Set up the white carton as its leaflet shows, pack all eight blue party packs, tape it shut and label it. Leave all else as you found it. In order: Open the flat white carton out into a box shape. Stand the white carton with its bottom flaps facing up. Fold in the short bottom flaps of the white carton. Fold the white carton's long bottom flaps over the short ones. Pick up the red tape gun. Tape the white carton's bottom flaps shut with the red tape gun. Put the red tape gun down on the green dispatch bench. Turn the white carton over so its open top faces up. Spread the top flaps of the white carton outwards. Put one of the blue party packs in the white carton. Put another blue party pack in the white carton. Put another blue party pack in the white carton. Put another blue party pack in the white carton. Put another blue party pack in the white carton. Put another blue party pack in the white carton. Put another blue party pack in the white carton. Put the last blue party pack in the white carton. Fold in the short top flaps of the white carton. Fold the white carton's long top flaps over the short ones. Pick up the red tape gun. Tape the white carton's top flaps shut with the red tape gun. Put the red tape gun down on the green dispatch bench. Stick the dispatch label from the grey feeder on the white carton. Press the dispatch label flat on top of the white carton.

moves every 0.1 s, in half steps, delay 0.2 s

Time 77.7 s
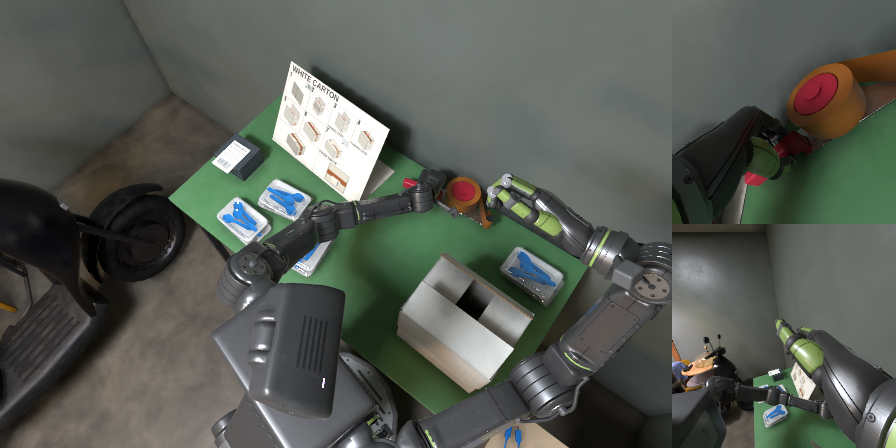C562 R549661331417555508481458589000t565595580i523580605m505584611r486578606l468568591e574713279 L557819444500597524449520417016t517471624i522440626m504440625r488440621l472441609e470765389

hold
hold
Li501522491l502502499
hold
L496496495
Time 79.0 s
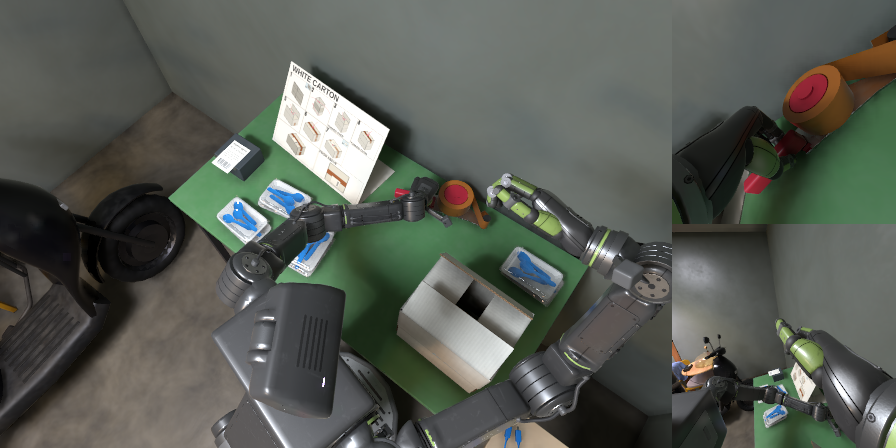C562 R549661331417555508481458589000t565595580i523580605m505584611r486578606l468568591e574713279 L549819436500597524449521416016t517470624i516439625m503441625r488442621l474442609e462769391

L473498468
L477498475t497464484i496519492l500501500
L484500484500502500500i495515494
L491500492
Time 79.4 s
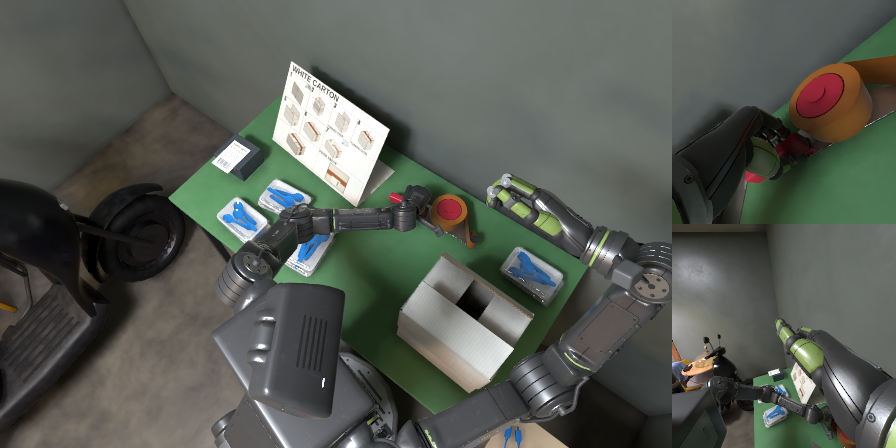C562 R549661331417555508481458589000t565595580i523580605m505584611r486578606l468568591e574713279 L543819429500597524449521416016t516473625i526442625m504441625r488440622l473440609e454771392

Lt500463484i497518492l501503499
hold
L499498497
Lt499467488i499518493m501510496l501502499
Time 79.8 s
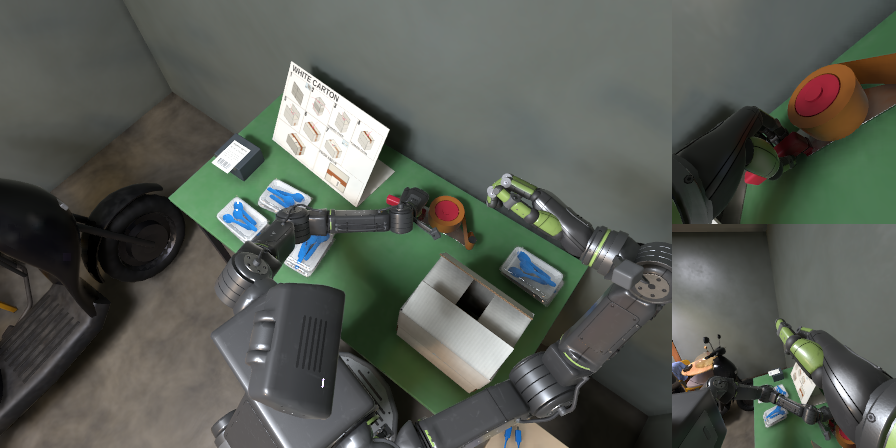C562 R549661331417555508481458589000t565595580i523580605m505584611r486578606l468568591e574713279 L542819428500597524448520417016t515472625i521441626m503441625r488440622l473440609e451772392

Lt499484495i500508497m501505498r500502499l501501500
Lt500501500i501500500m500499500r500499500l500499500
Lt500503500i501498500m500497500r500497500l500497500
Lt499505500i500496500m500496500r500495500l500497500
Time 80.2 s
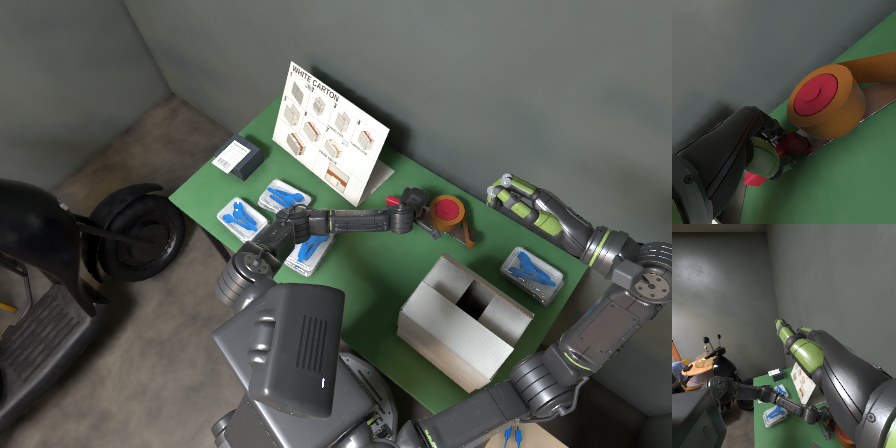C562 R549661331417555508481458589000t565595580i523580605m505584611r486578606l468568591e574713279 L542819428500597524448520417017t515472625i520440626m504440625r487440622l473441609e451772392

Lt499510499i500487499m500491499r500487500l500489501
Lt499521499i500477499m500477500r500481500l499478501
Lt500528500i500469500m500471501r500474501l500471499
Lt501529499i500472500m500466501r500467500l499472494
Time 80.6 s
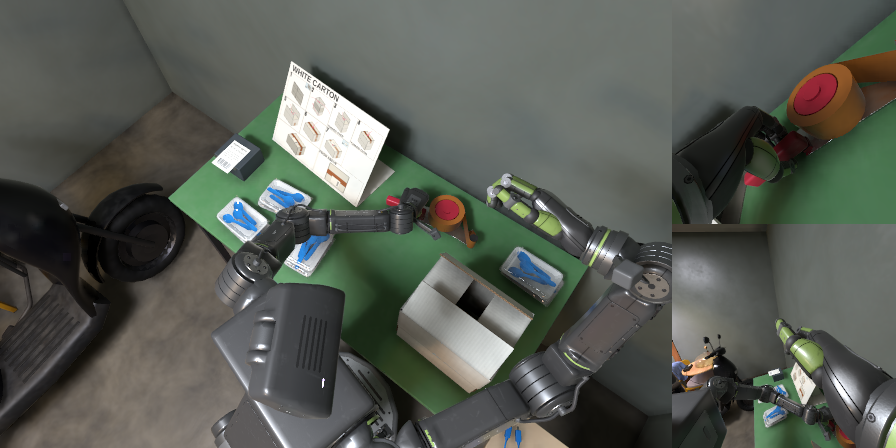C562 R549661331417555508481458589000t565595580i523580605m505584611r486578606l468568591e574713279 L542819428500597524448521417032t515480624i521431626m504433625r487431622l472433610e451772392

Lt501530493i500464489m500461490r500465493l497466483
Lt502525489i500475489m500473490r500469489l500475484
Lt500517491i500483491l501481487
Lt498508494i500492495m501493496r500490494
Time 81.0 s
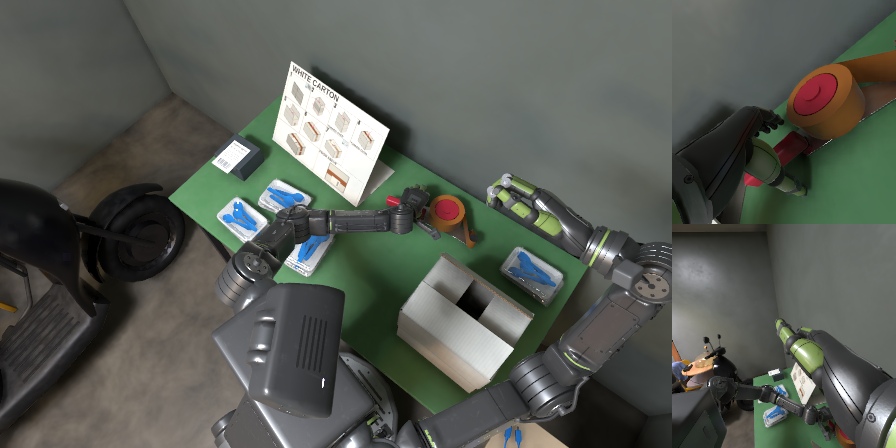C562 R549661331417555508481458589000t565595580i523580605m505584611r486578606l468568591e574713279 L542819428501597524448521417096t516516622i521391622m503390622r487392619l471396602e451772392

Lt499503498l500494495
Li500498499r500499499
hold
hold
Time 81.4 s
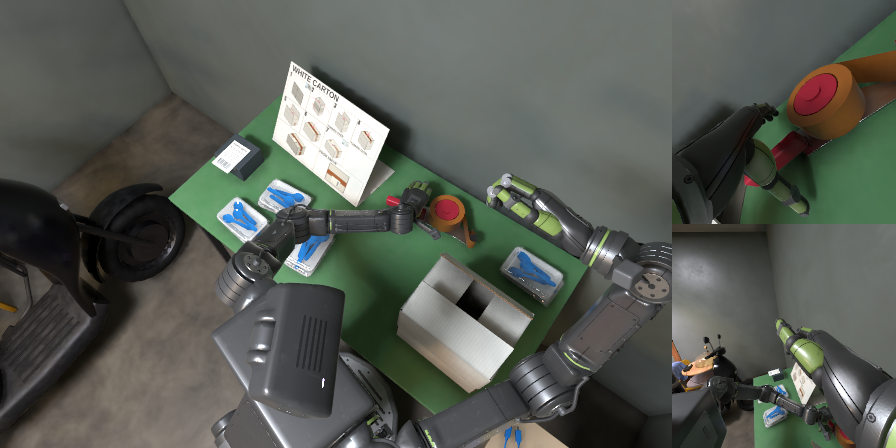C562 R549661331417555508481458589000t565595580i523580605m505584611r486578606l468568591e574713279 L542819428501597524448521417096t515528614i521379614m504379616r487378611l472383592e451772392

L498488499
L498474499
L498460499
L499454497
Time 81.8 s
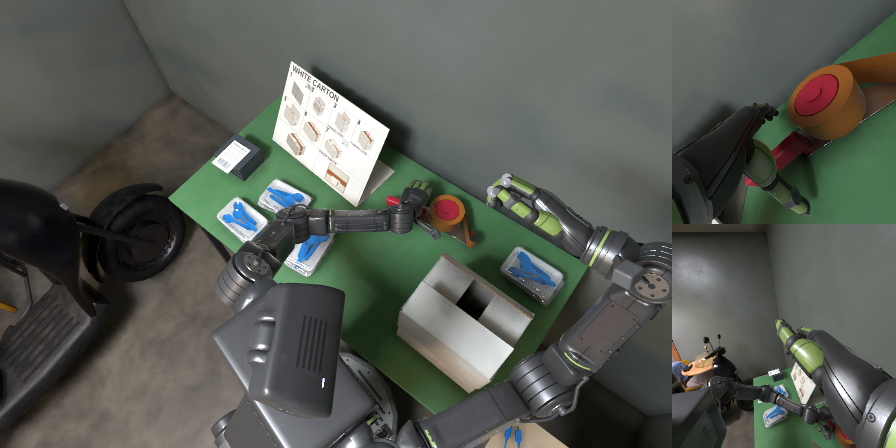C562 R549661331417555508481458589000t565595580i523580605m505584611r486578606l468568591e574713279 L542817428501597524448521417096t515528614i521378614m504378616r487378611l471381591e451772393

L501452498
L504452498e509482512
L509454496499504502500e511480513
L513458494497508501500
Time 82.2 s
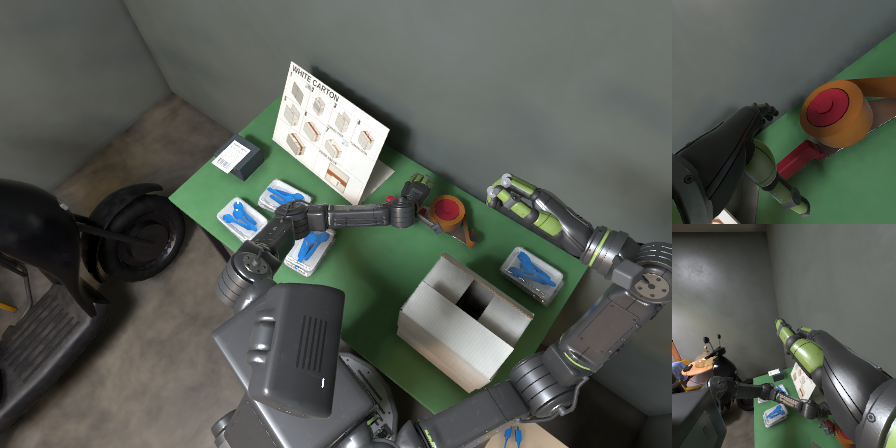C562 R549661331417555508481458589000t565595580i523580605m505584611r486578606l468568591e574713279 L542809428501597524448521417096t515528614i521378614m504378616r487378611l471381591e451770394

L521468492495516501500
L527476490491524504500
L535484488488530505500
L540490486486534504500
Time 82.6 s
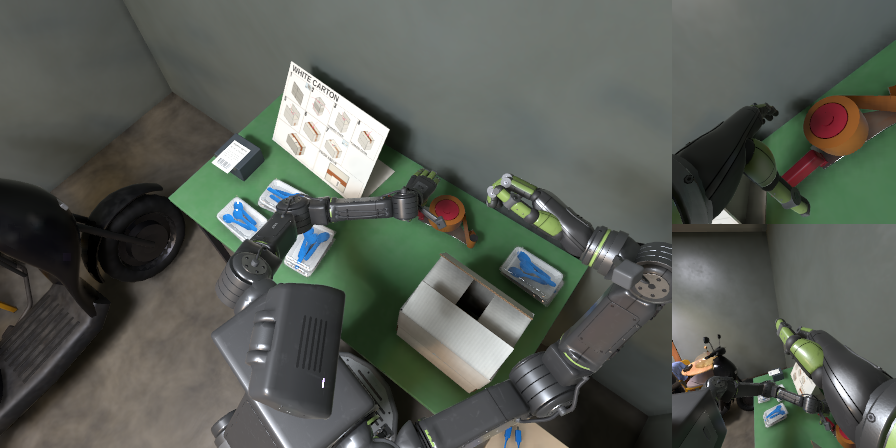C562 R549661331417555508481458589000t565595580i523580605m505584611r486578606l468568591e574713279 L547801426501598520439516423096t515528614i521378614m504378616r487378611l471381591e454765397

L543492486486536504500
L543492486486536504500
L543492486486534504500
L542492488488532505500
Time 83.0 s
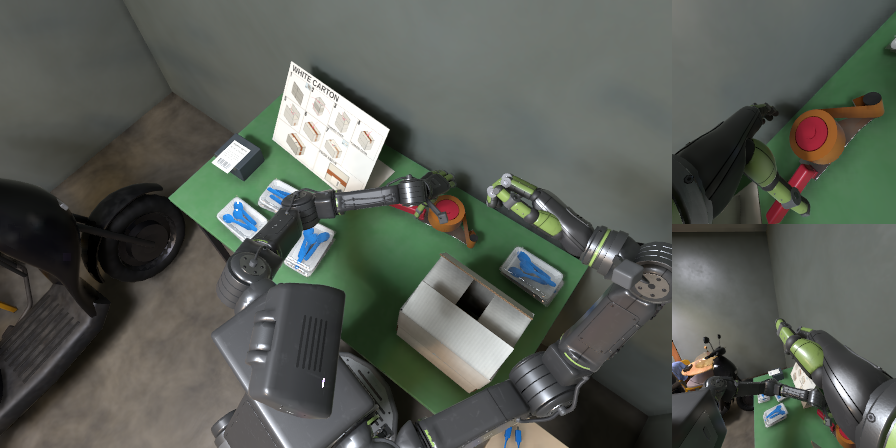C562 R549661331417555508481458589000t565595580i523580605m505584611r486578606l468568591e574713279 L555799423502599511422508438096t515528614i521378614m504378616r487378611l471381591e458762398

L537494489489528503500
L529494489493522500500
L517494491496514500500
L505496496
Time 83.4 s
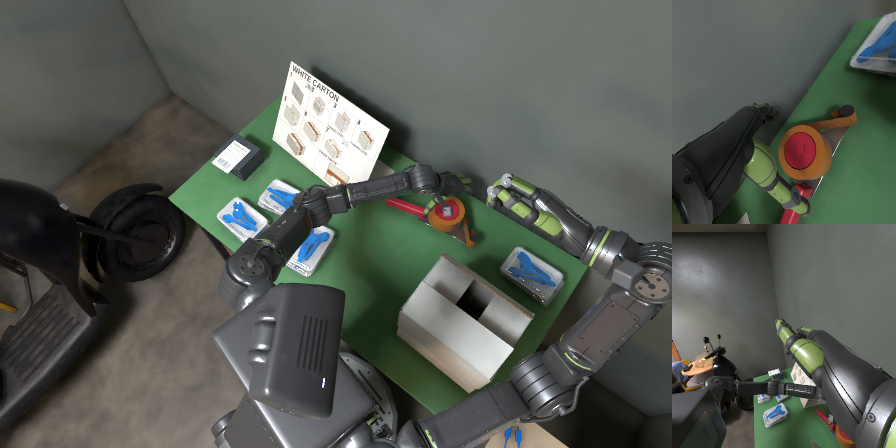C562 R549661331417555508481458589000t565595580i523580605m505584611r486578606l468568591e574713279 L564799421500600501410501457096t515528614i521378614m504378616r487378611l471381591e466758397

hold
hold
hold
hold
hold
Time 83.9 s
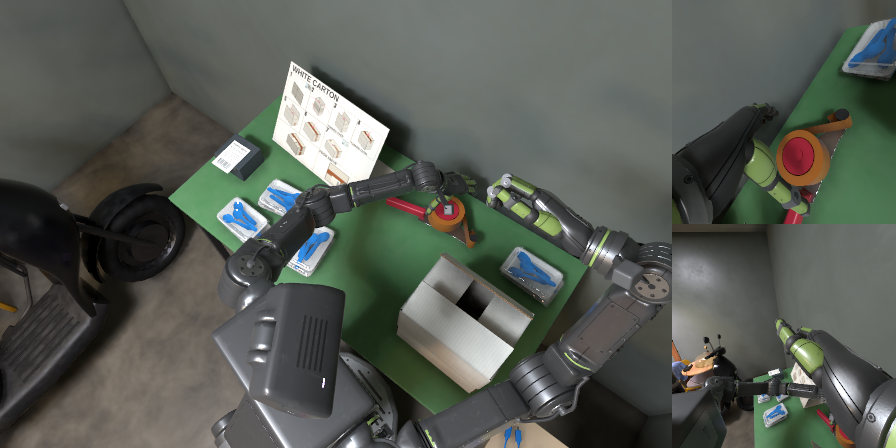C562 R549661331417555508481458589000t565595580i523580605m505584611r486578606l468568591e574713279 L565798420500600500408500460096t515528614i521378614m504378616r487378611l471381591e468757396

L496498500
hold
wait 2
L499512502500492500500
L499528506500482500500t500499500i500502501r500501501l500501501
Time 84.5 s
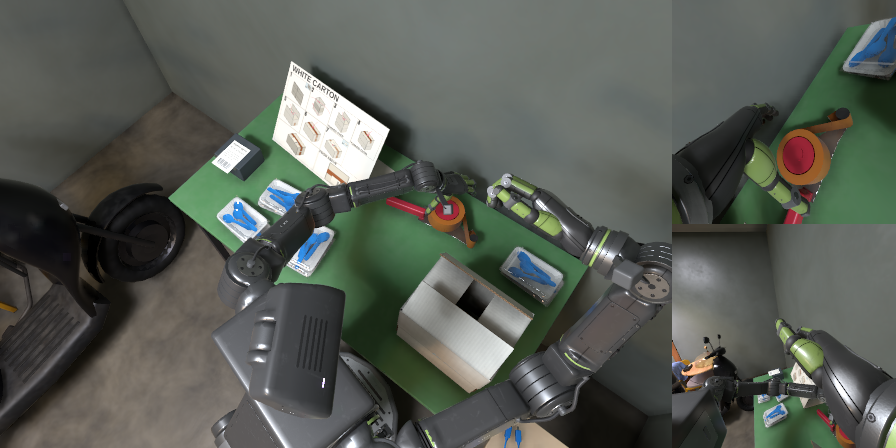C562 R549661331417555508481458589000t565595580i523580605m505584611r486578606l468568591e574713279 L565799420500600500408500460096t515528614i521378614m504378616r487378611l471381591e468757397

L499540506500476500500i500501501m500501501
L500542507500478500500
L500544504500486500500
L497544501e508508491
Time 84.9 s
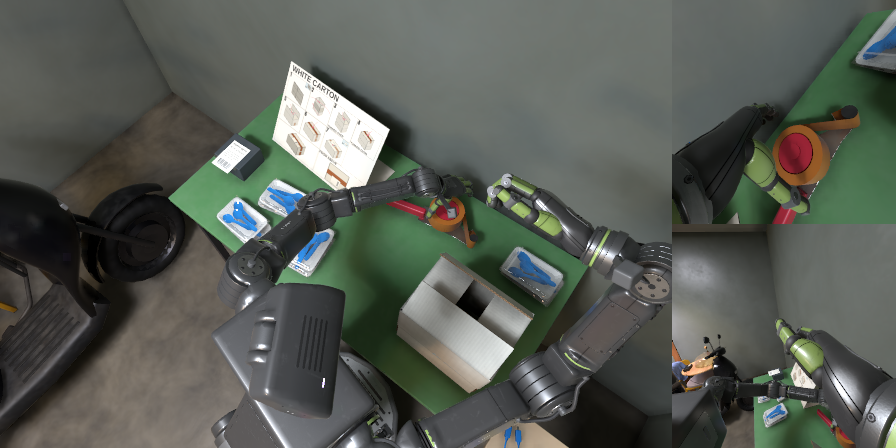C562 R549661331417555508481458589000t565595580i523580605m505584611r486578606l468568591e574713279 L565805422500600500414500449096t516527614i521379615m504378616r487378612l471382592e469759395

L498538499
L498532499
L498526499
L497520498
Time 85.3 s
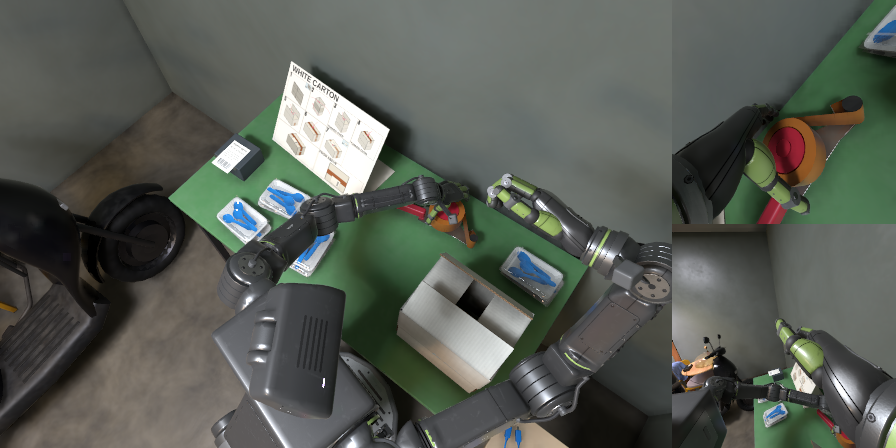C562 R549661331417555508481458589000t565595580i523580605m505584611r486578606l468568591e574713279 L565816422500600500416500445096t516527614i521379615m504379616r487379612l471382592e470762392

L497510498
hold
hold
Lt500497502i500507504m500505503r500504503l500504504
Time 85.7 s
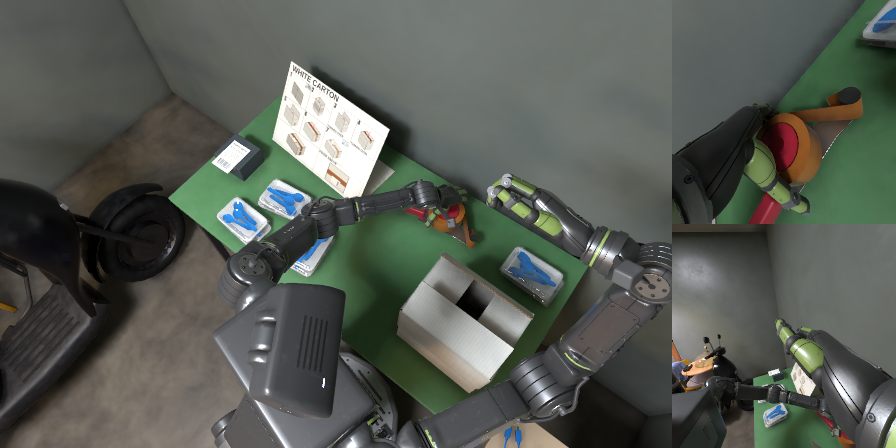C562 R549661331417555508481458589000t565595580i523580605m505584611r486578606l468568591e574713279 L565819422500600500416500445096t516527614i521379615m504379616r487379612l471382592e470763391

Lt500495503
Li500507504m500505503r500505503l500504504
Lt500497502i500505503m500505503r500505503l501505504
Li500499500m500504503r500504503l501505504
L498498499t500498501m500504503r500504503l500505503
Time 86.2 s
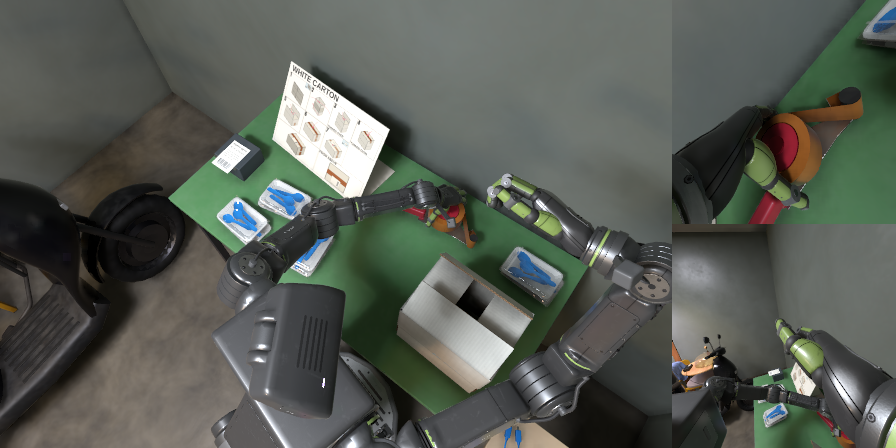C562 R549661331417555508481458589000t565595580i523580605m505584611r486578606l468568591e574713279 L565819422500600500416500445096t515523617i521386619m504384620r487383615l471387596e470763391

Lt500497502m500505503r500504503l500506504
Lt500496502i500499499m500505503r500505503l500507504
Lt500497502m500505502r500505503l500504503
Lt500495503m500505502r500506502
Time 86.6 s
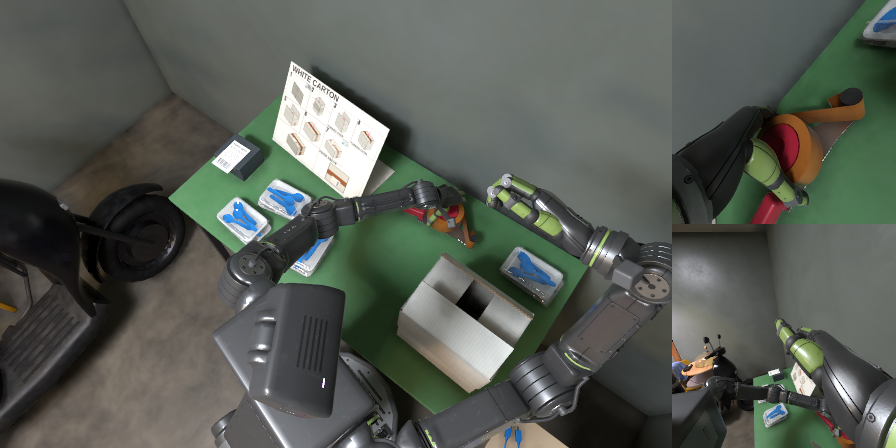C562 R549661331417555508481458589000t565595580i523580605m505584611r486578606l468568591e574713279 L565819422500600500416500445096t515520619i521385619m504390623r487388619l472394601e470763391

Lt500501500m500505501r500506501
Lt500501499m499500500r500505500l500502501
Lt500486503i500506502m500504500r500499500l500499500
Lt500471506i500513505m500507501
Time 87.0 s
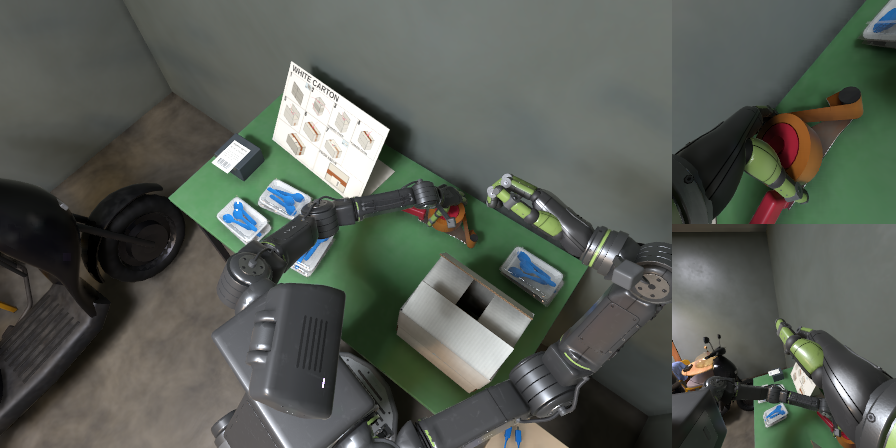C562 R549661331417555508481458589000t565595580i523580605m505584611r486578606l468568591e574713279 L565819422500600500416500445096t515519620i521385618m504394625r487396622l472397603e470763391

Lt501461504i500518505m500511501
Lt500467503i499516504m500514501
Li499517505m500517502r500501500
Lt500472503
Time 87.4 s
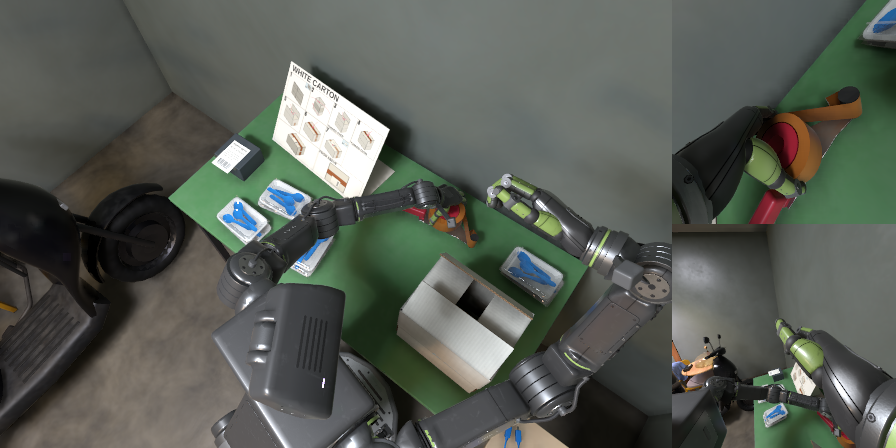C562 R549661331417555508481458589000t565595580i523580605m505584611r486578606l468568591e574713279 L565819422500600500416500445096t515508623i521390620m504393625r487394621l472397603e470763391

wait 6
Li499520506m501520501r500505501
hold
hold
Lt499471502r501502501
hold
hold
L499498497t498472502i498521506r500505501
L499492497
L499482497
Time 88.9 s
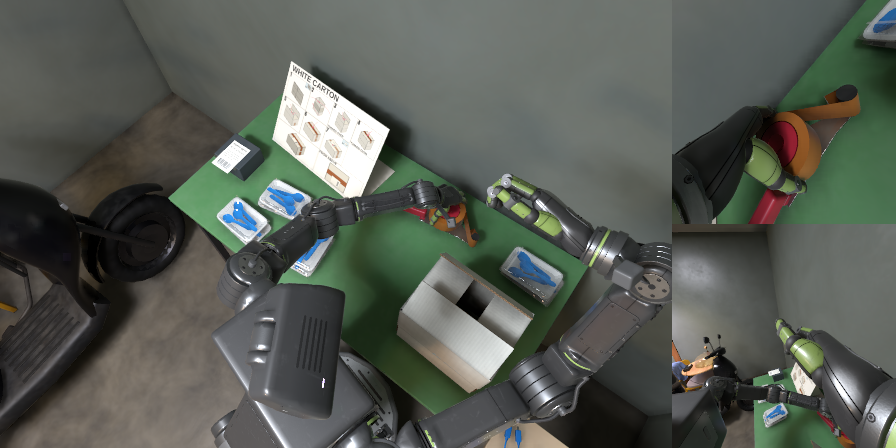C562 R549661331417555508481458589000t565595580i523580605m505584611r486578606l468568591e574713279 L565819422500600500416500445096t516508623i521387619m504391625r487394622l472397603e470763391

L498464499
L500448500i499522506m502521501r501503501
L499440497
L499444497t497473502
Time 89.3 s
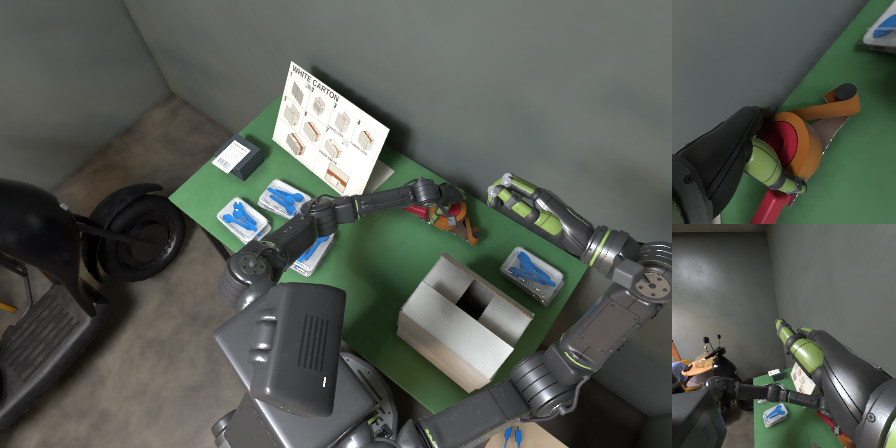C562 R549661331417555508481458589000t565595580i523580605m505584611r486578606l468568591e574713279 L565815423500600500416500445096t516509623i521387619m504391625r487395622l472397603e470762392

L499462497r501505501
hold
hold
L498496499
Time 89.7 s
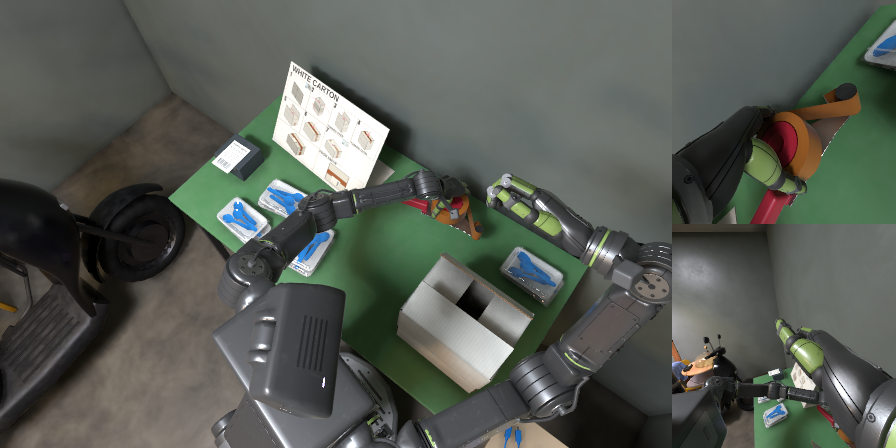C562 R549661331417555508481458589000t565595580i523580605m505584611r486578606l468568591e574713279 L565806422500600500416500445096t516509623i521387619m504391625r487395622l472397603e469760394

R493500496 L498492496
R478512490504500493500 L498476483492494502500
R463526483507498488500 L499456469483486506500t496474502i499522506
R458530480508498486500 L503432451472480509500
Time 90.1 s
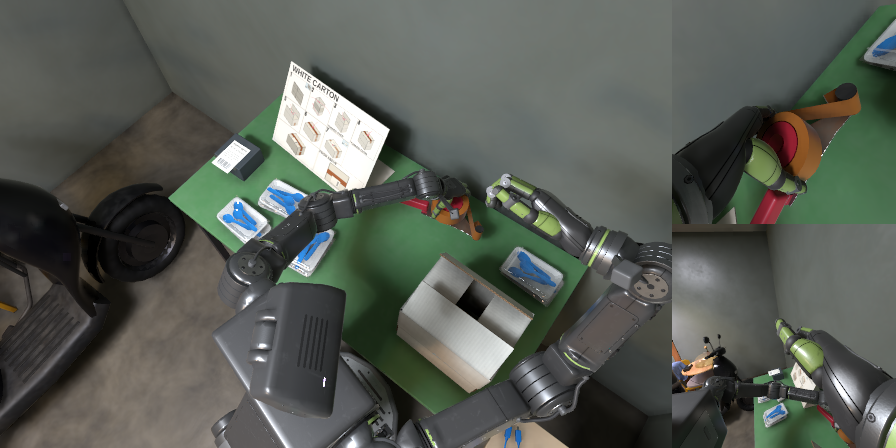C562 R548662331417556508480458589000t565595580i523580605m505584611r486578606l468568591e574713279 L565806422500600499417499445096t516509623i521387619m504391625r488395622l472397603e469760394

R462528482507500488500 L501416438463474511500
R475516488505500491500 L501406427458468512500
L500402424456466516500e547454491
L499400423454468515500e545454490
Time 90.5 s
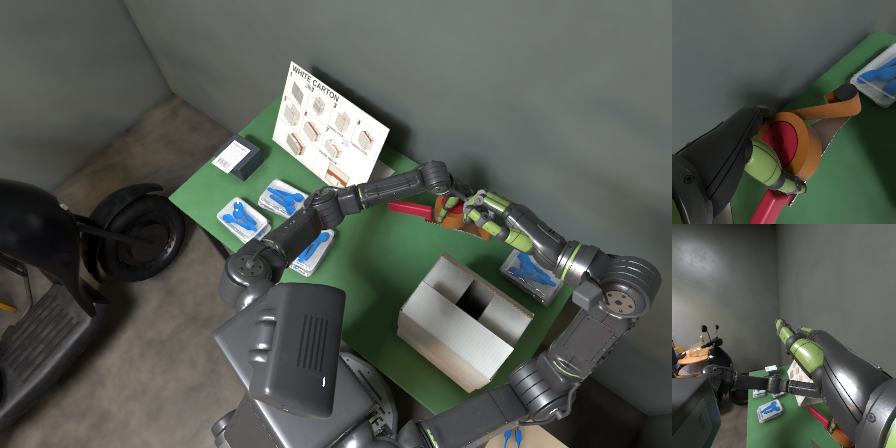C562 R541668328423563511476455586000t565595580i523580605m505584611r486578606l468568591e575720278 L565792410495597476428480434096t515509623i521387619m504391625r488395622l472397603e474755394

L499400423454468515500e543458486
L497402422454466515500e542462483
L497404422451466516500t498475502i498523506e534456490
L497404422452468514500e521448500
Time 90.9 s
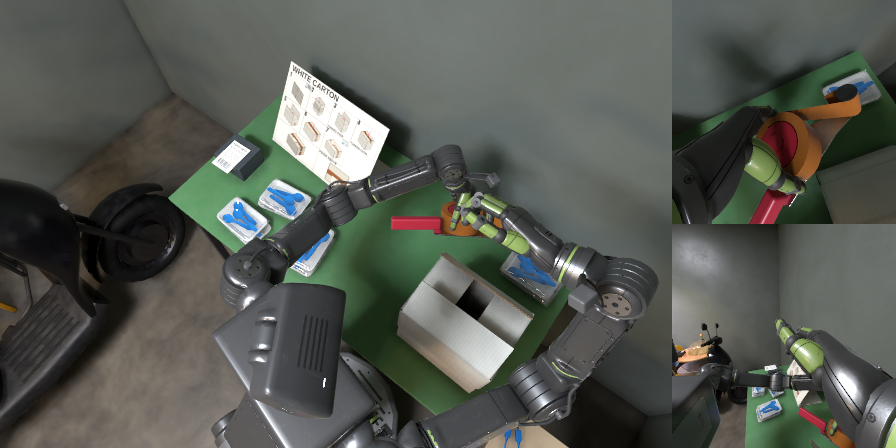C562 R541668328423563511475455586000t565595580i523580605m505584611r486578606l468568591e575720278 L566771393496583444448450430096t515509623i522387619m504391625r488395622l472397603e482747392

L494404423454466515500e511444509
L494404423454466515500e505444512
L494406423452466514500e498448515
L495404421452466514500e499460509
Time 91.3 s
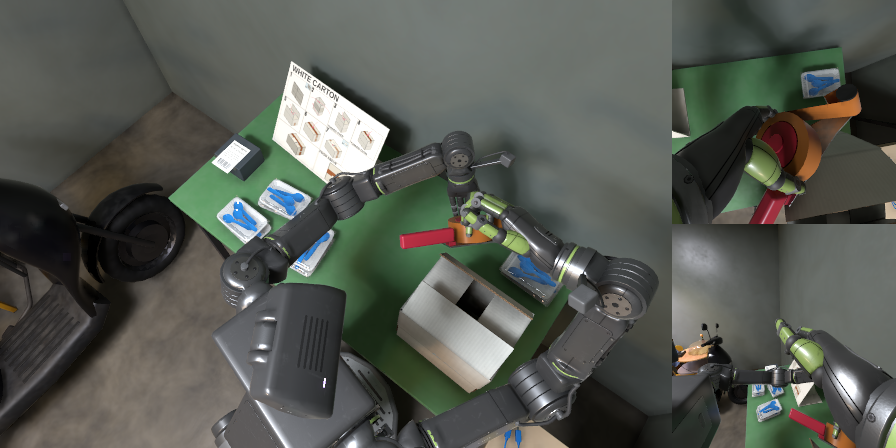C562 R541668328423563511475455586000t565595580i523580605m505584611r486578606l468568591e575720278 L565751375505560420471424442096t515509623i521387619m504391625r488395622l472397603e486738392

L494406420451466516500t499475502m500522502e503482499
L495406418452466514500
L495408418452468514500
L494410420455470513500
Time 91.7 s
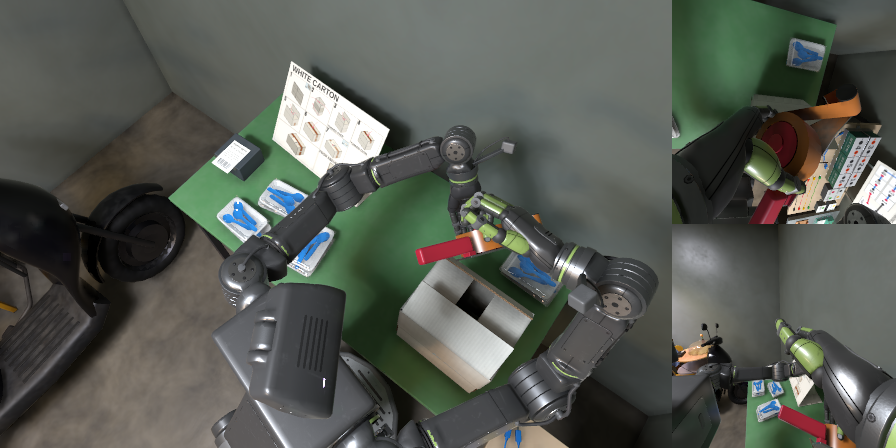C562 R541668328423563511475455586000t565595580i523580605m505584611r486578606l468568591e575720278 L565731358522531408492406467096t515508623i521387619m504391625r487395622l472397603e486731394

L494420427458472512500
L495438446469478510500e501498498
L494456462478484506500e496486507
L496474484489492503500e494490506
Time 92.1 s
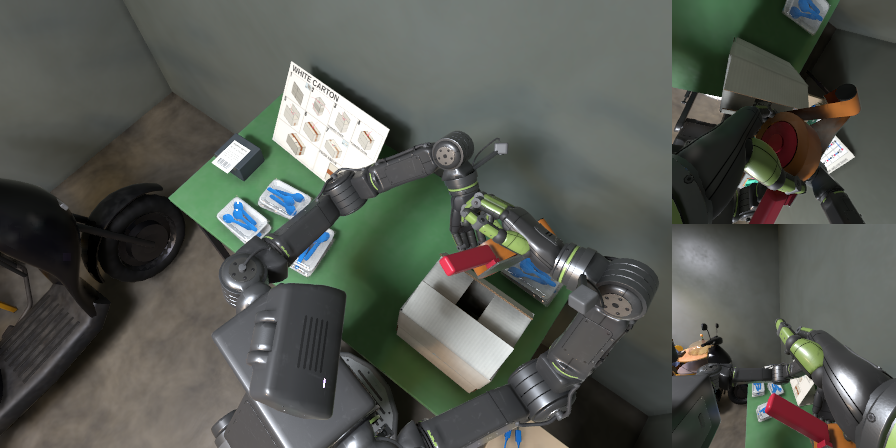C562 R541668327423563511475455586000t565595580i523580605m505584611r486578606l468568591e575720278 L565711341542503410506400499096t516509623i521387619m504391625r487395622l472397603e488732392

L496490495e499494502
hold
hold
hold
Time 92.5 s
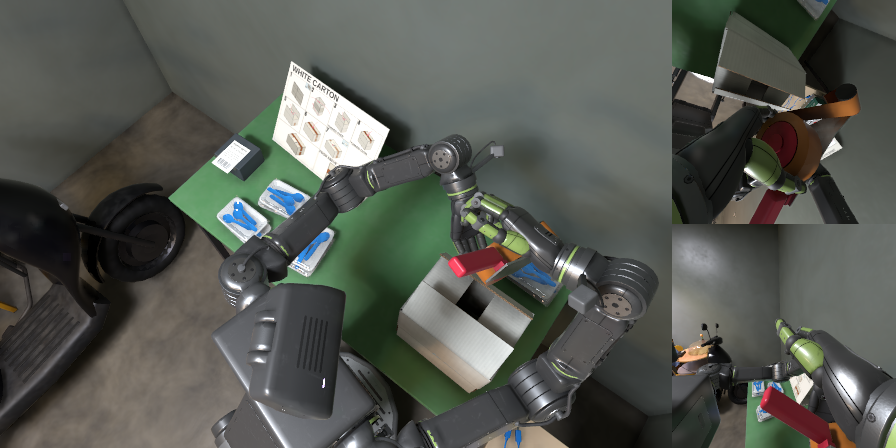C562 R541668328423563511475455586000t565595580i523580605m505584611r486578606l468568591e575720278 L565708339546500411507400504096t516509623i521387619m504391625r487395622l472397603e487730393

hold
R494498499 L496496500498500499500
hold
R496498500
L498498499
hold
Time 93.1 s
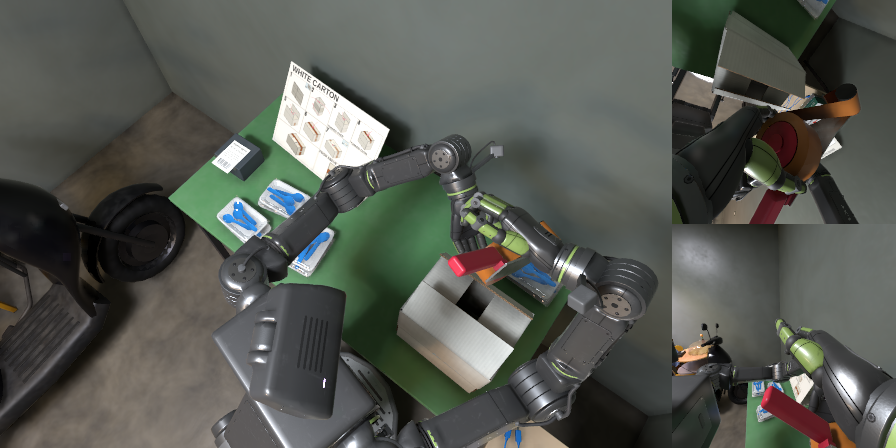C562 R540668328423563511475455586000t565595580i523580605m505584611r486578606l468568591e575720278 L565708339546499411507400505096t516509623i521387619m504391625r487395622l472397603e487730393

hold
B498497503
B490488510
B480476520
B472465529
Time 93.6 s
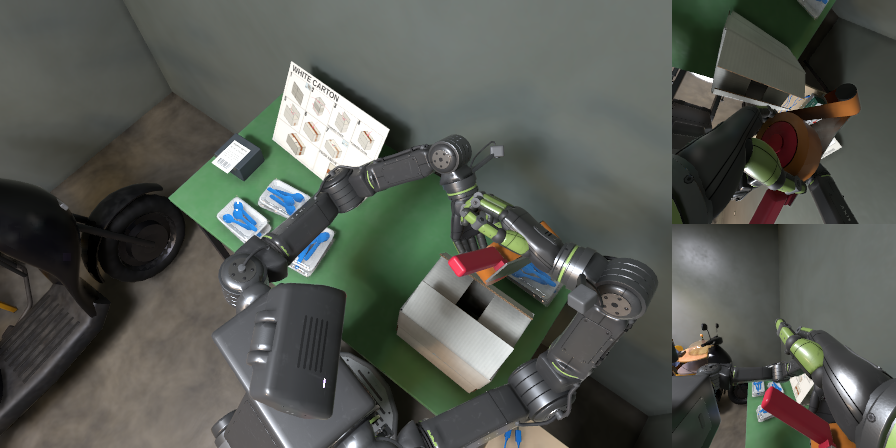C562 R540668328423563510475455586000t565595580i523580605m505584611r486578606l468568591e575720277 L565708339546499411507400505096t516509623i521387619m504391625r487395622l472397603e486730391

B467458534
B465456535
B468459533
B475468527
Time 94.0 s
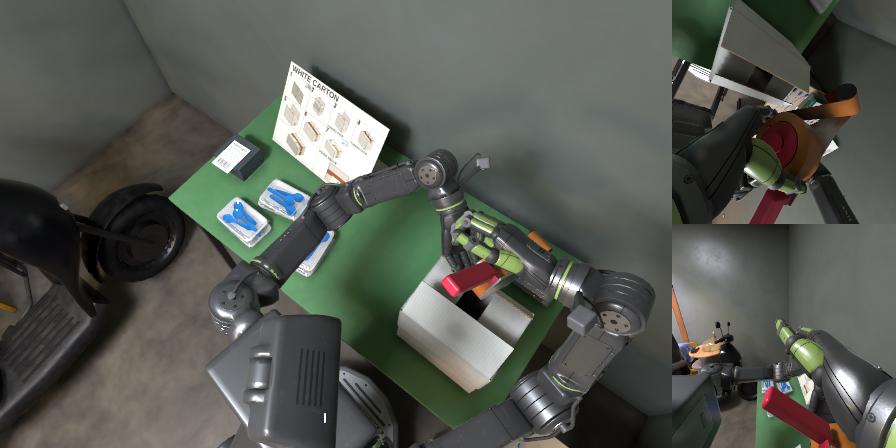C562 R536668316423563505468455584000t565595580i523580605m505584611r486578606l468568591e575720270 L560708329552499415506400505096t516509623i521387619m504391625r487395622l472397603e479730377

B484480517
hold
Lt498474502i498524507m502522502
R493498508
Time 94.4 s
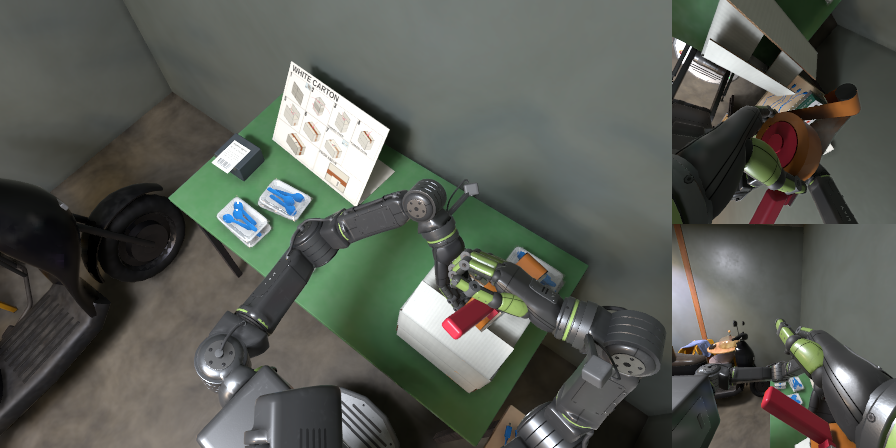C562 R534668302422563499462455581000t565595580i523580605m505584611r486578606l468568591e576720261 L557708317559499419506400505096t516509623i521387619m504391625r487395622l472397603e471731360

hold
hold
Li498526507r501504501
hold
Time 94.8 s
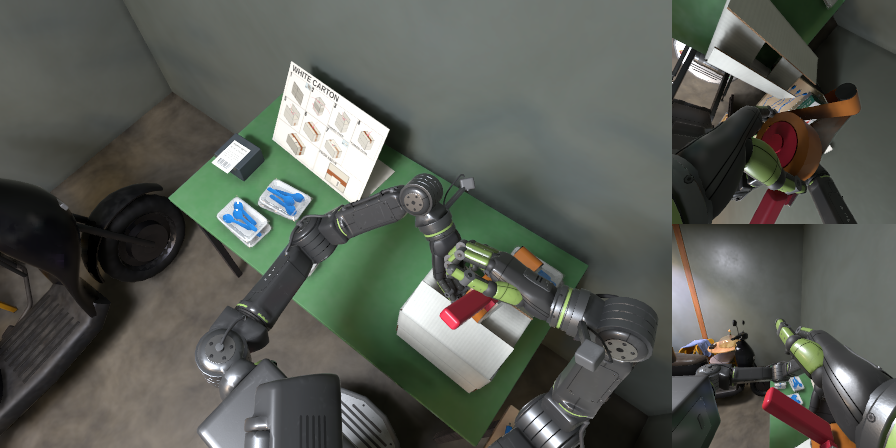C562 R533669306422563498462456581000t565595580i523580605m505584611r486578606l468568591e576720261 L557708321559498420506400506096t516508623i521386619m504391625r487395622l472397603e471731360

hold
hold
hold
R488504500 L501496498498506503500
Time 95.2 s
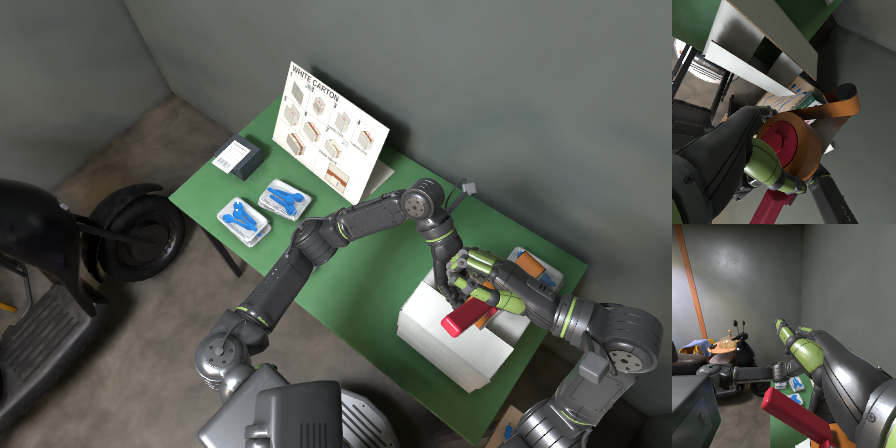C562 R534668303422563499462455581000t565595580i523580605m505584611r486578606l468568591e576720261 L557708318559499419506400506096t516508623i521386619m505391625r488395622l472397603e471730360

R480510498 L505494496495510504500e512480495
R478514499
R479512500500502500500 L498494499
R486506501 L496496500500500500500
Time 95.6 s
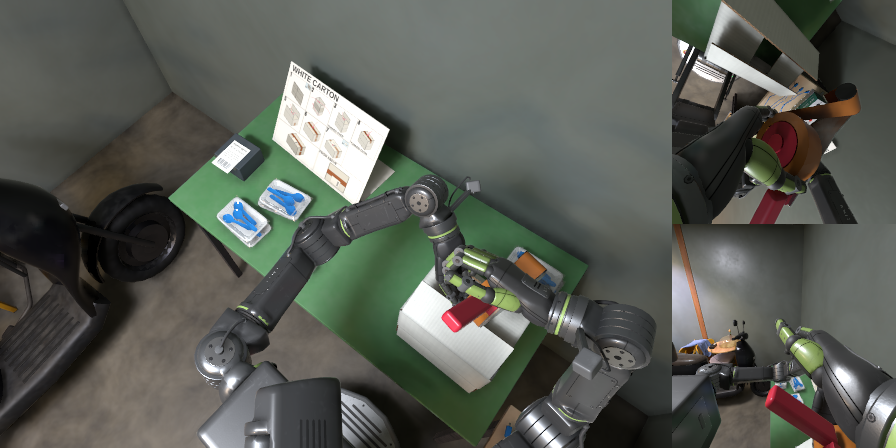C562 R532670304422563499462455581000t565595580i523580605m505584611r486578606l468568591e576722261 L557708319556499417508401507096t516508623i521386619m505391625r488395622l472397603e472729360

hold
hold
hold
hold
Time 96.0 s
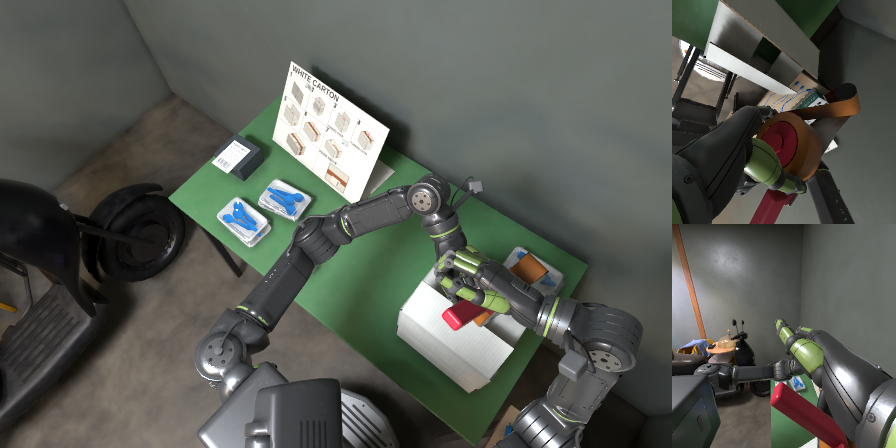C562 R530672305422563499463455581000t565595580i523580605m505584611r486578606l468568591e576724261 L557708319555498417508401507096t516508623i521386619m505391625r488395622l472397603e472728360

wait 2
L497494498
hold
L497496498
hold
Li498527507m500521502r501505501
R491508495498500499500
R483524490
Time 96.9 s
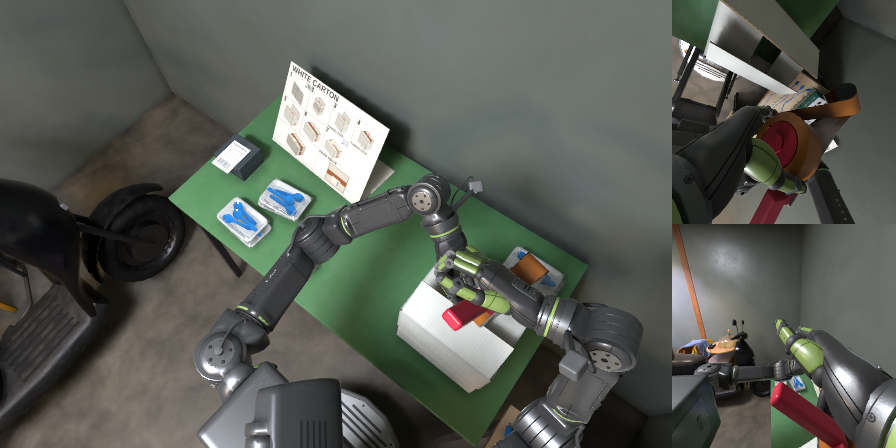C562 R530671305422563499463455581000t565595580i523580605m505584611r486578606l468568591e576724261 L557708319555498417508401507096t516508623i521386619m505391625r488395622l472397603e472728360

R476538486
R473544482498500499500
R474540480
R481532482
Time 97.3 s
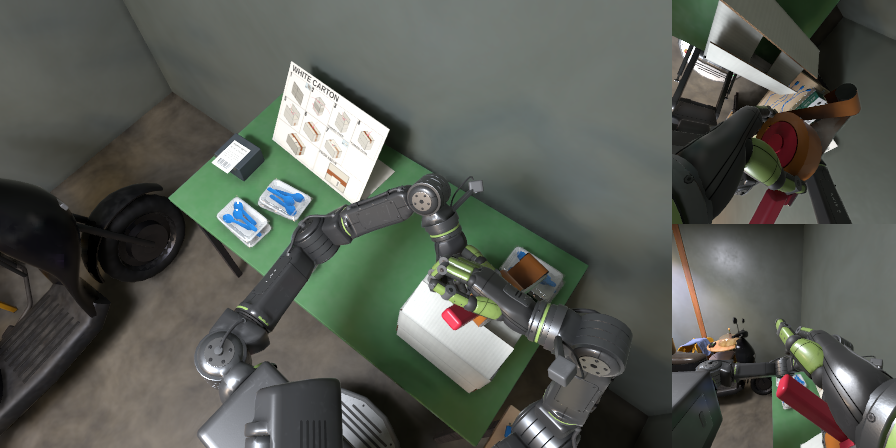C562 R527676303423563499463456582000t565595580i523580605m505584611r486578606l468568591e576728260 L557708319555498417508401507096t516508623i521386619m504391625r488395622l472397603e472728360

R483524485
R485518489
R489510491
hold
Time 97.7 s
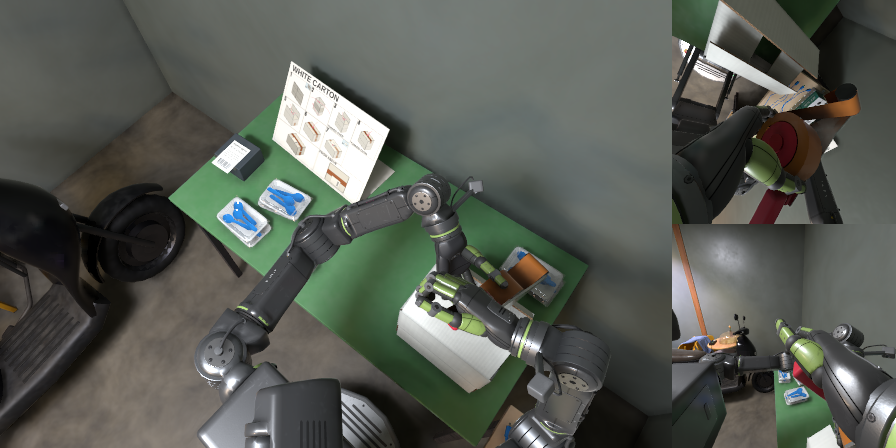C562 R523684300423564499463457582000t565595580i523580605m505584611r486578606l468568591e576736258 L557708319555498417508401507096t516508623i521386619m504391625r488395622l472397603e472728360

R497500498
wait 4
Rt499501499i500507504m500503502r500501500 Li498526507m501522502
Rt497503498i501528509m500520509r500510505l500503502
Rt494506496i502546504m500542508r499532509l498518508
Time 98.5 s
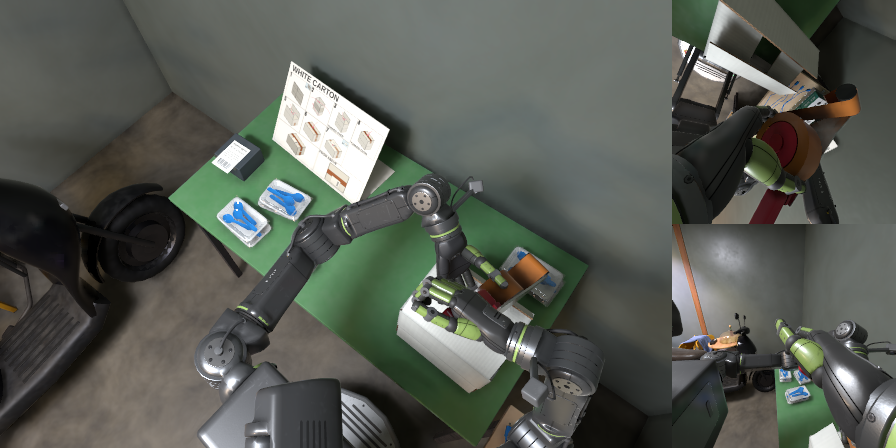C562 R522686299423564499463457582000t565595580i523580605m505584611r486578606l468568591e576738257 L557708319555498417508401507096t516508623i521386619m504391625r488395622l472397603e472728360

Rt492507496i503551489m500558494r497553500l495538505
Rt495504498i503535484m500545486r496553488l493544497
Rt497502499r498530487l495533490
Rt500501499i500503497m500508493r499511492l498513492
